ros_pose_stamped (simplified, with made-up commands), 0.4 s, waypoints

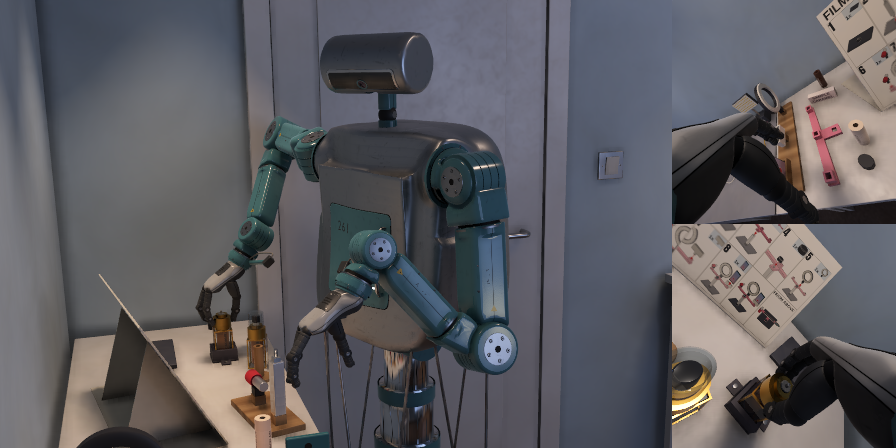R 208 -449 103, 0 0 -100, 98 -20 0, 39, tips 15 18 124, 24 72 125, 6 73 125. L 358 201 206, 0 0 -100, -100 0 0, 96, tips 15 12 123, 21 -106 124, 4 -106 125. Base. Camera 1110 1307 735, -57 -80 -20, -81 59 -3
right_pose: {position: {x: 0.2080, y: -0.4494, z: 0.1032}, orientation: {x: 0.776, y: 0.631, z: 0.001, w: 0.001}}
right_gripper: {position: 0.0393}
right_thumb: {thumb_x: 0.0145, thumb_y: 0.0178, thumb_z: 0.1244}
right_index: {index_x: 0.0239, index_y: 0.0716, index_z: 0.1252}
right_middle: {middle_x: 0.0062, middle_y: 0.0725, middle_z: 0.1251}
left_pose: {position: {x: 0.3584, y: 0.2008, z: 0.2065}, orientation: {x: 0.707, y: -0.707, z: 0.000, w: 0.000}}
left_gripper: {position: 0.0960}
left_thumb: {thumb_x: 0.0151, thumb_y: 0.0120, thumb_z: 0.1231}
left_index: {index_x: 0.0212, index_y: -0.1057, index_z: 0.1242}
left_middle: {middle_x: 0.0041, middle_y: -0.1062, middle_z: 0.1253}
base: {forward: 0.0000, left: 0.0000, turn_left: 0.000}

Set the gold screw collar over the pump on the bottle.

right_pose: {position: {x: 0.2087, y: -0.4491, z: 0.1033}, orientation: {x: 0.505, y: 0.863, z: 0.002, w: 0.001}}
right_gripper: {position: 0.0474}
right_thumb: {thumb_x: 0.0136, thumb_y: 0.0139, thumb_z: 0.1244}
right_index: {index_x: 0.0239, index_y: 0.0755, index_z: 0.1252}
right_middle: {middle_x: 0.0062, middle_y: 0.0764, middle_z: 0.1250}
left_pose: {position: {x: 0.3585, y: 0.2009, z: 0.2063}, orientation: {x: 0.707, y: -0.707, z: 0.000, w: 0.000}}
base: {forward: -0.0001, left: 0.0000, turn_left: 0.000}
